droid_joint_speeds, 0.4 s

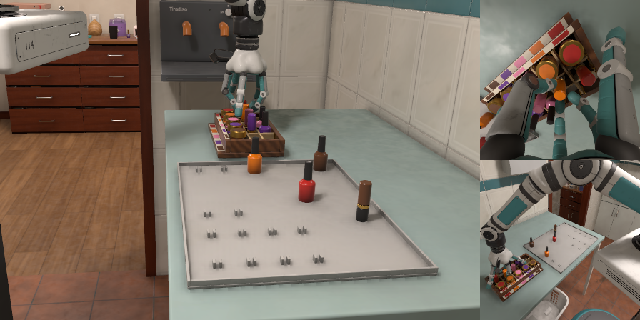R joints -49 57 78 0 45 36, 478 480 84, 0 0 -100, 97 22 0, 28, tips 0 -22 146, 101 -33 139, 13 18 147, -13 18 147, -102 -33 138. Torso joints 858. Base. Camera 569 -847 394, -7 94 -33, 100 9 3

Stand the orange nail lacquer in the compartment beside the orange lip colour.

[0.09, -0.29, 0.26, 0.00, 0.04, -0.28, 0.82, 0.000, -0.003, 0.002, 0.009, -0.004, -0.008, 0.000, 0.000, 0.000, 0.000, 0.000, 0.000, -0.017, -0.006, -0.014, 0.000, 0.000, 0.000, 0.000]
